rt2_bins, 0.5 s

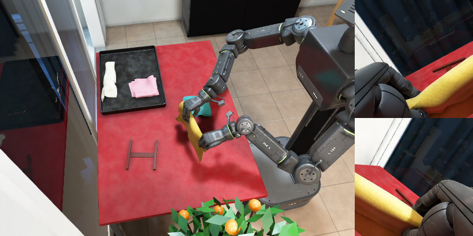R 609 -66 119, 35 26 -90, 90 16 40, 3, tips 11 24 105, 21 41 105, 5 40 105, -9 36 47, -19 35 43. L 587 67 121, 43 -14 -89, -90 -16 -41, 2, tips 13 -25 105, 21 -41 105, 5 -38 106, -9 -36 47, -18 -35 43. Base. Camera 840 651 1161, -15 -57 -81, -97 24 1

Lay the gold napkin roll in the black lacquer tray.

0 128 128 128 128 128 128 253 128 128 128 128 128 128 128 128 128 128 128 128 128 128 128 128 128 128 128 128 128 253 128 128 128 128 128 128 128 128 128 128 129 130 128 129 129 185 51 110
